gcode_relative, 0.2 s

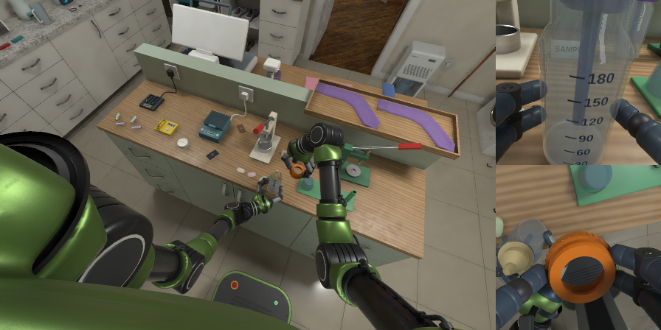R 572 0 217, -1 -11 -99, -18 -98 11, 47, tips 0 -32 144, 12 32 146, -12 32 146. L 565 75 48, 97 -18 -19, -18 -98 0, 50, tips 0 34 145, 12 -33 146, -12 -33 146. Base. Camera 99 25 948, 49 19 -85, 35 -94 0

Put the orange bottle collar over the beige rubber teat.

T1 G91 G1 X-6.8 Y28.7 Z-6.6 A0.1 B0.3 C7.5 S32.5
T2 G91 G1 X0.0 Y0.3 Z0.0 A0.0 B0.0 C0.0 S35.5
